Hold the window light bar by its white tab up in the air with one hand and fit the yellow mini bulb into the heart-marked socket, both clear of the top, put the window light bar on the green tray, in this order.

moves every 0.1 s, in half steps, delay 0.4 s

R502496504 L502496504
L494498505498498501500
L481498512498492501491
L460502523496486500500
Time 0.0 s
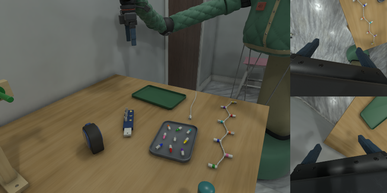C528 R481541470500600500528500404110e533535574 L587536332500600500472500596110e713498327

L436506532493476499491
L416512542491470500500
L405516548492466502492
L400518551490464503500
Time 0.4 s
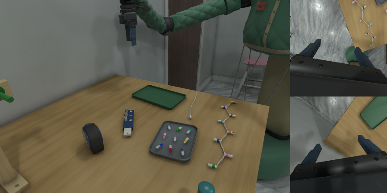C528 R481541470500600500528500404110e533535574 L583537334500600498467501594101e708499327

L399520549488464504492e380526511
L402522550489466505500
L405524548489466505492
R503498501 L405530548489466505500
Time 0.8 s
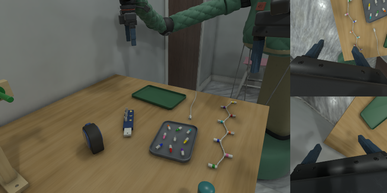C528 R481541469500600500528500404110e533535574 L563541343501600492445507583084e686505327

R503498501 L404532549489466505492
L405534548490466507500e383524539
L404536549490464507493
L406538545490466507500
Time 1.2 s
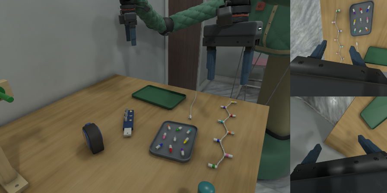C528 R481541470500600500528500404110e533535574 L542547353501599485425511565068e663510331

L407540547491468509496
L411542545489468510500
L409544546489468510500
L410546543491470509500e398524569
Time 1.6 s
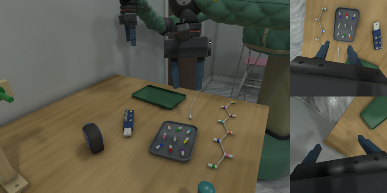C528 R481541469500600500528500404110e533535574 L520556363502598478410511542053e641515340

L409550546489470510500
L417546540490472512500
L425546538492474511500
L442532527493480508500
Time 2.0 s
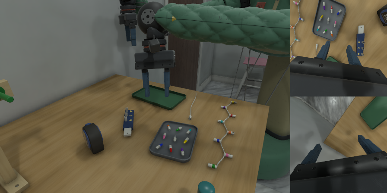C528 R481541469500600500528500404110e533535574 L500566373502596472402508519049e621520352

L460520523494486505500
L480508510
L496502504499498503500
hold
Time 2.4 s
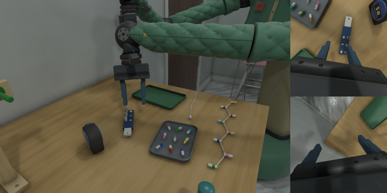C528 R481541469500600500528500404110e533535573 L484576380502594467400502499049e606525365

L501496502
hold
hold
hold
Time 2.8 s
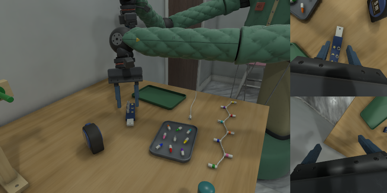C528 R481541469500600500528500404110e533535573 L481578382502594466400500496049e604526368

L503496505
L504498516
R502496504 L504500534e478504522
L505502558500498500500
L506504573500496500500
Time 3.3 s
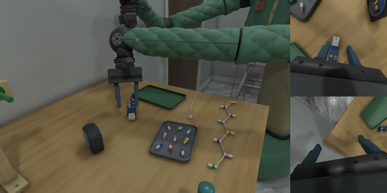C528 R481541470500600500528500404110e533535573 L481578382501594466400500496049e604526368

L507514571500496500500
L504520556
L503524532500498500500
R503496501 L502524513
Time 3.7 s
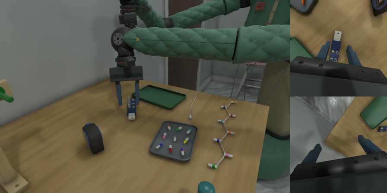C528 R481541470500600500528500404110e533535574 L482579391502594466400500495049e601527370

L502518504
L502510504
hold
L503498501
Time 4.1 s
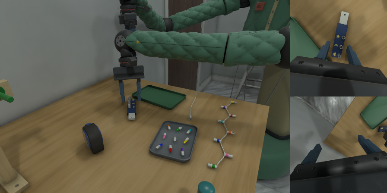C528 R481541470500600500528500404110e533535573 L482584400502594466400500493049e600531373

L503496501500500500460e488498513
L501496502500500500460
L501496502498500501460
L504498503500500500490
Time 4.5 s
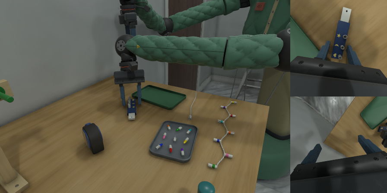C528 R481541470500600500528500404110e533535573 L482587400502594466400500493049e600532374

L504498503500500500490
L501498502500500500490
hold
hold
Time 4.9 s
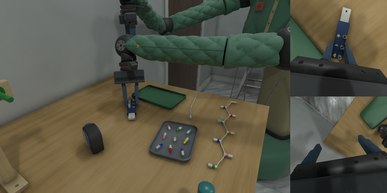C528 R481541470500600500528500404110e533535573 L482586400502594466400500493031e600531373

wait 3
R502500495499502498497e499494489 L503488501
R504504487498504496489e497488486 L503478501
R509506473497508495500e495480478 L507464501502508499500
R511510461495512491490e495474471 L516458501504518498500
R515514450496514488500e494466465 L529460499507534496500
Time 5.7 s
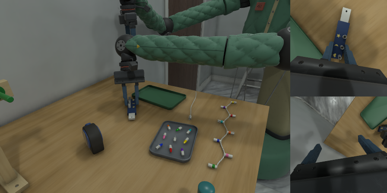C528 R481541469500600500528500404110e533535573 L482586400502594466400500493031e600531373

R516516447496516488489e493462463 L538470496511548495500
R515514445496516488500e494460462 L545478495512556494500
R515518445495518487489e496462457 L549482495512562494500
R517516444495518487500e503482449 L550484497511564495500
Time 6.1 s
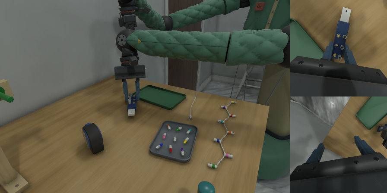C528 R482544462506600498521497402089e532529570 L485580400500595468400501503031e604528368

R519518444495518487489 L549482495510564497500
R521520440497516486500 L549482495509564500500
R522520437499516485488 L549482495507564501500
R522518437499518485500 L550484497505564502500e553496467
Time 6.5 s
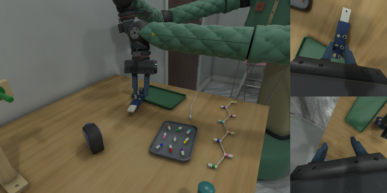C528 R485548450515599495508494400067e531522563 L494576398492597477411503545031e616525357

R524520436499518485489 L550484497504564504500e553490467
R526522435499518485500 L550482497504564507500
R527522433499518485495 L550482497502564508500
R529522429500520482500 L549482495500564509500
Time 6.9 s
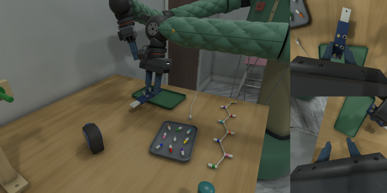C528 R489553436525597491494493400044e534525550 L504573397484598489442500581031e629524348

R531520428500520482500 L547482496499562512500
R531520433501518484500e534494411 L546482497497558513500
R529518438501516484500 L543482496497554513500
R522512455501512488500 L533486499498542510500
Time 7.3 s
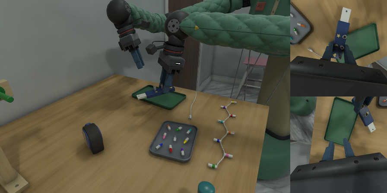C528 R494558421535593487480494402028e539528535 L515570396476597500486496599031e644522340

R517508471501508493500 L521492501499526507500
R507502487 L510494502499512503500
R504500498499502498500
hold
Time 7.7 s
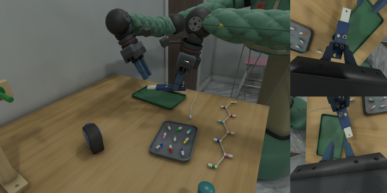C528 R500563406545588483467499406028e544528522 L524567394469595510528499596031e656520335

hold
hold
hold
R502496504 L501494506
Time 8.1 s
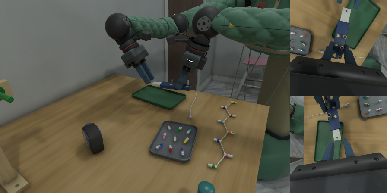C528 R501564403547587482464500407028e545528520 L526567394468594513536500593031e658520334

L502492508
hold
hold
hold
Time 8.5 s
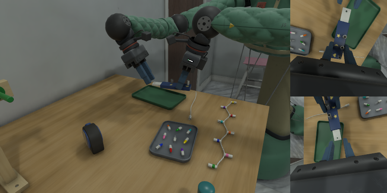C528 R502564403547587482464500407028e545528520 L526566394468594513536499593031e658520334

R512502501
R520510499
R530520498502500499500
R536524495 L500496504
R533518494
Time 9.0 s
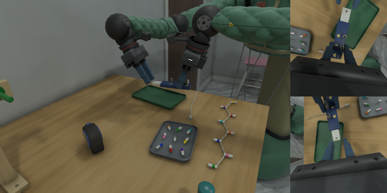C528 R502564403547587482464500407028e545529520 L526566395468594513536500593031e658520334

R523510497 L501496502
R515502499
R510498502
hold
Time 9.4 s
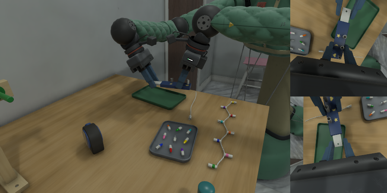C528 R508569402547587483464501407028e546534521 L526566395468594513536499593031e658520334

R505496502
R504496500500500500472
hold
hold
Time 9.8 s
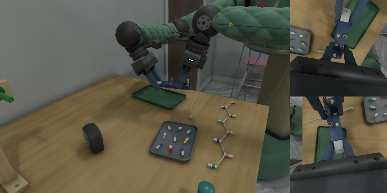C528 R510571402547587483464501407028e546535522 L526566395469594513536499593031e658520334

hold
hold
R505494502496498493500
R507494501495498487500
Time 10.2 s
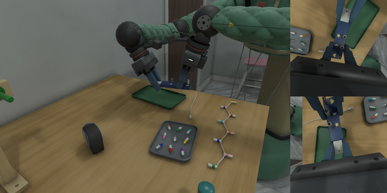C528 R510571401547587483464501407021e546535522 L526566395469594513536499593031e658520334

R506494504496500488500
R505494502
hold
hold
L499498503499500503525
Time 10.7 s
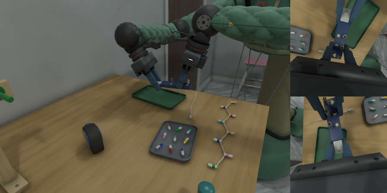C528 R510571401551584482464502407022e547536521 L526566395469594512536500593031e658520334

hold
hold
L502496504501500502500
L504494503
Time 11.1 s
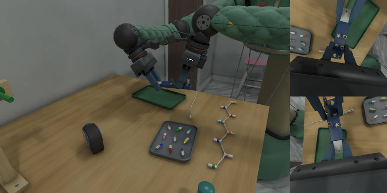C528 R510571401551584482464502407021e547536521 L526566395469594512536500593037e658520334

L505486502
L510474497
L517454494500498500500e504482496
L522442486501494497494
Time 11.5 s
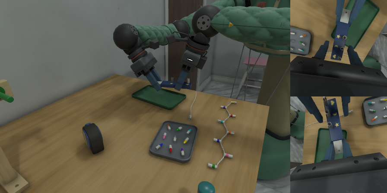C528 R511571401552583481464502407021e547536520 L526566395468594513536500593056e658520334

L519448470504484494500
L511468454505470488483
R505496502499500498500 L499494436507454483500
R512496501502502495500 L489516425510444479489
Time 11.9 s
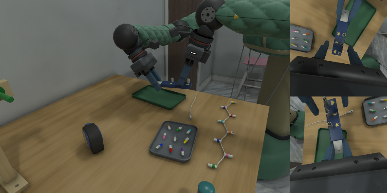C528 R511571401552583481464502407021e547536521 L529558393468594512534499594056e661515333

R526496498504508487500 L484530419509438478500
R542496494507512479500e516506474 L484536414507434479490e467508510
R558494491510516470500 L484542416503434480500
R571490489513520464500 L485546413501434479496
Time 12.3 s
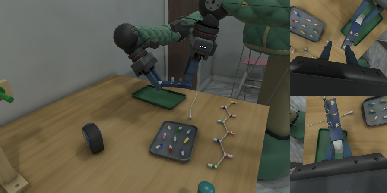C528 R511570401554582481464502407021e547536520 L529556380476597509504491600028e661514332

R580492486518520460500 L484552416499434480500
R580492484519520457500e529526472 L484554420498436483500
R570492487515516463500e517514480 L487546435495448487500
R555490493513514469500e516512483 L492536453495462489500
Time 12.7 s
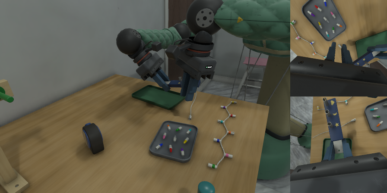C528 R523570399567572480455517413021e550542520 L525566361489599505455491589014e656516334

R538492496509510478500 L496518475497478495500
R526494498506506486500 L500504491499490498500
L500498500
R505496502
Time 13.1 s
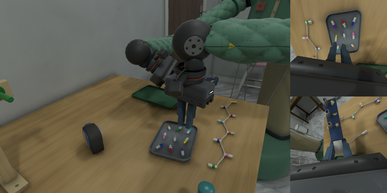C528 R537569395582554478452541422021e553549519 L522576346499600500424499564014e650518337

hold
hold
hold
hold
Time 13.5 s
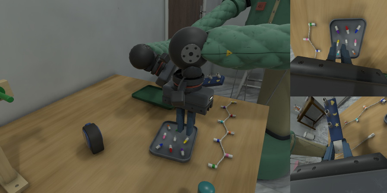C528 R540569395584549477453546425021e555551519 L522578344500600500421500561014e649519337

R504494504 L503496501
hold
hold
R502494504
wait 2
L501502502
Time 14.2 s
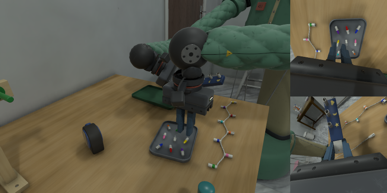C528 R541568395584549477453546425021e555552519 L522578344500600500421500561014e649519337

L503512501
L503522501
L503528501498502501500
L501524502
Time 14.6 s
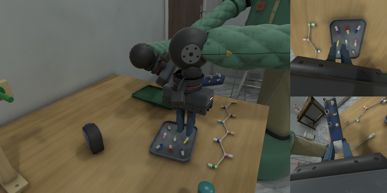C528 R541568395584549477453546425021e555552519 L522578344500600500421500561014e649519337

L502518504
L502510504
L501504502
L501498502
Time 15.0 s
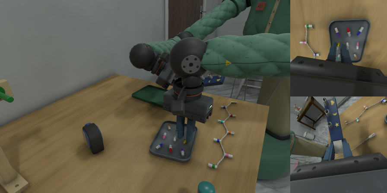C528 R541568395584549477453546425021e555552519 L522584344500600500421500562014e649521337

hold
L503496501500500500493
hold
hold
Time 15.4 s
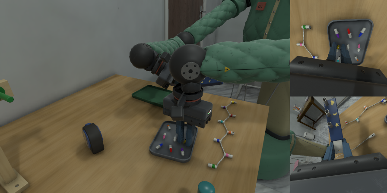C528 R541568395584549477453546425021e555552519 L522586344500600500421500562014e649522338

hold
hold
L502496504500500500497
L502496504500500500504
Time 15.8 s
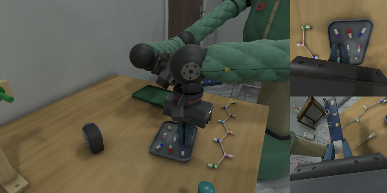C528 R541568395584549477453546425021e555552519 L522586344500600500421500562008e649522338

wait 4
L501486502
L502474504
L507458510502506508500e503490496
L513446521505514515500
L522436531509526527500
L530432545510536538500
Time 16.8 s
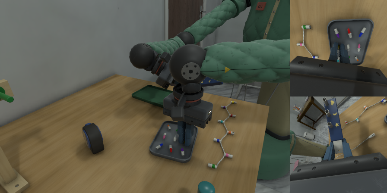C528 R541568395584549477453546425021e555552519 L522585344500600500421500562008e650522337

L535434552510540546500
L537432560510544551500
L539432559506544553500
R501498502 L539430559502542557500
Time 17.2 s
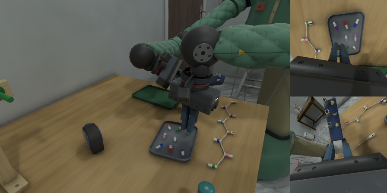C528 R541568395584549477453546425021e554552519 L526574349485599505432486572008e663518333

L539428559498540559500e594478491
L541428560494538559500e591472494
L540430558491534558500
L538438553492530555500
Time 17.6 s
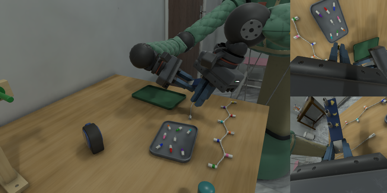C528 R541568395584549477453546425021e555552519 L533560361454587519467463587008e686515328

L533458544493522544500
L528480533494514532500
L520500521497506517500
L513510512
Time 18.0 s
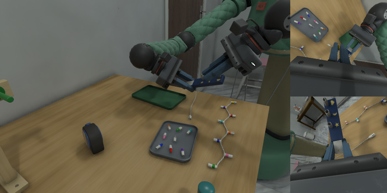C528 R541568395584549477453546425021e555551519 L542546373429563531507463593008e706508327

L508510507500502500500
L504504504
hold
hold
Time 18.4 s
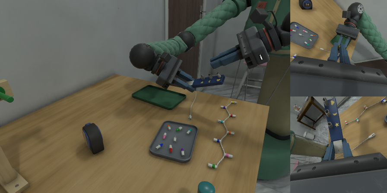C528 R541568395584549477453546425021e555551519 L547543378420549536522469592008e713505328

hold
L502498504
L504502504498500501500
L506504504
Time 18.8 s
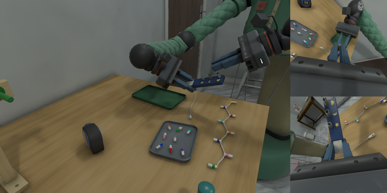C528 R541568395584549478453546425021e555551519 L548545379421549536523469592008e713505328

L506504504
L506504504
L506504504
L506502504501498502500
L507502505
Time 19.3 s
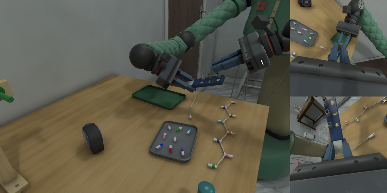C528 R541568395584549477453546425021e555551519 L549546379421549536523469592008e714505328

L507502505501500502500
hold
L504500504500500500500
hold
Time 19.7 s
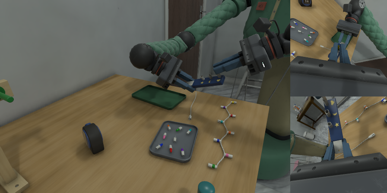C528 R541569395584550478453546425021e555551519 L550547379420548536522469592008e715505328

hold
L502498504
hold
L504500504500500500500
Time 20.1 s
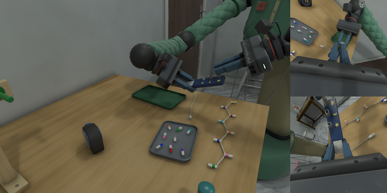C528 R541569395584550478453546425021e555551519 L550548379420547536523469592008e716505328

L507504505501498502500
L509508504502496504500
R501492502 L512510505503496505500
L513512504504496507500
L513512504506496508500
L512512505506494508500
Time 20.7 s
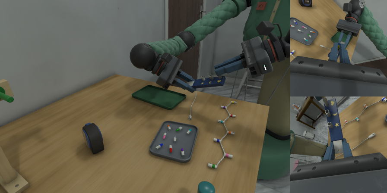C528 R541569395584551479453546425022e555551519 L551549379418545535522468592008e717504328

L511512508506494508500
L512510510504496507500
L508508512502496504500
L506506512501498502500
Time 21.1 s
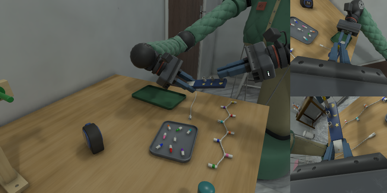C528 R541569395583551479453546425022e554551519 L553551379414538534521466592008e720503329

hold
hold
hold
L503504510503498501500
